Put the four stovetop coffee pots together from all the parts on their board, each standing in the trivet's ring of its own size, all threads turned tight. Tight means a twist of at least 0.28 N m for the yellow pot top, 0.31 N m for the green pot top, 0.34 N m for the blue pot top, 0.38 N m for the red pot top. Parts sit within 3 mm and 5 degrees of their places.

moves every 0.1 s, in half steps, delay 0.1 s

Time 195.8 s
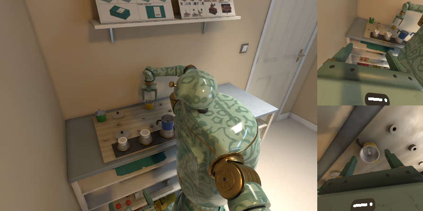C532 R484675545500600500600500492082e553611523 L478638329460531586591500542097e566633255

R482512486500464500500
R485508489500472500500
hold
hold
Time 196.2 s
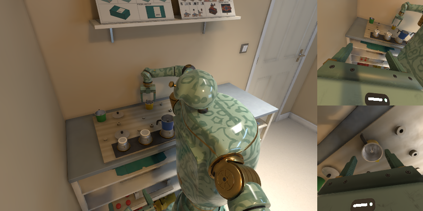C532 R481677543500600500600500510082e550610524 L478638329460531586591500542097e566633255

hold
R507504502
R511508502
R510512503
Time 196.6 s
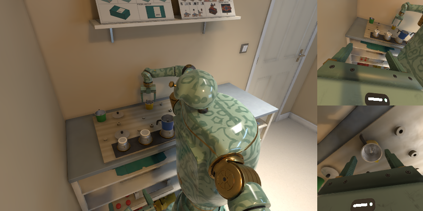C532 R482678543500600500600500510082e551610524 L478638329460531586591500542097e566633255

R503514501
R500516500
R500518500
R500514500e503514501
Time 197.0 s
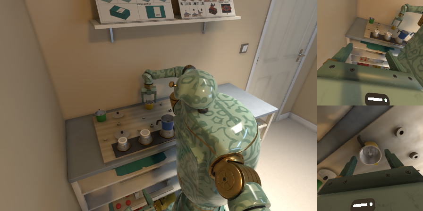C532 R483681543500600500600500509082e551611524 L478638329460531586591500542097e566633255

R500510500e503512501
R500506500
R500502500502500499500
hold
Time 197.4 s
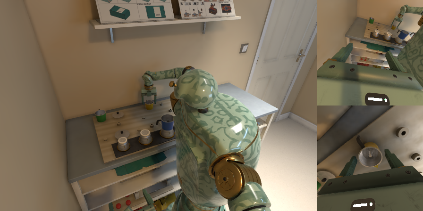C532 R483683543500600500600500509082e551613524 L478638329460531586591500542097e566633255

hold
hold
R503500501500500500460
R503500501500500500460
R500500500500500500460
